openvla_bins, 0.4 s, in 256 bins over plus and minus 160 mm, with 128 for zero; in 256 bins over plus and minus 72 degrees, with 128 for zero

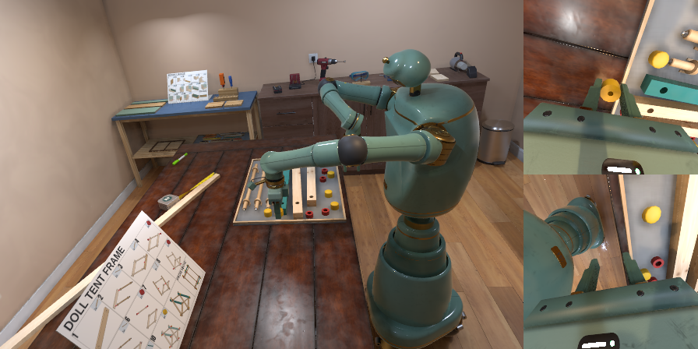R 377 -26 1449, 12 87 48, -99 5 16, 43. L 62 141 1286, 12 87 48, 11 -50 86, 32. Base. Camera 825, -12 -87 -48

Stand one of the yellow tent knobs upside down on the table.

128 128 128 128 128 128 99 128 128 128 128 128 128 0 149 137 128
